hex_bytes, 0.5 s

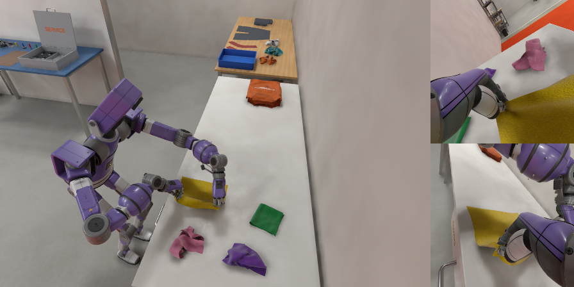R -191 1081 826, 2 100 2, 82 -3 58, 0, tips 14 45 122, 22 55 126, 4 53 125, -13 47 122. L 26 1082 775, 1 100 -8, -5 8 100, 0, tips 13 -48 121, 22 -54 126, 3 -54 126, -12 -47 122. Base. Camera 1956, 1 66 75, 100 -2 0

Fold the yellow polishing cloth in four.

7F88048147EE80C7FDFFF8008008008008008008008008008008008007FE7FE81C800800800FFF800800800800800800800800800800800800800800800
